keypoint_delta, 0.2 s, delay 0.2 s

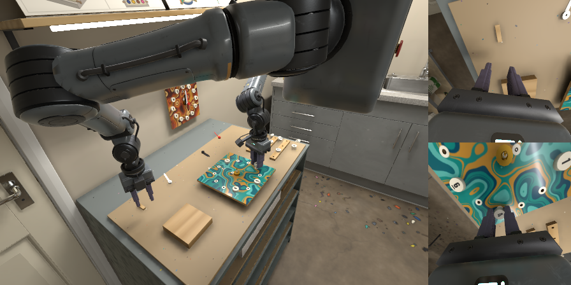R 146 561 731, 0 100 0, -60 0 80, 23. L -277 530 522, 0 100 0, 85 0 52, 36. Base. Camera 633, -4 52 85, 100 7 0

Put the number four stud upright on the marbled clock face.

R498506500486501517515501482 B500500500
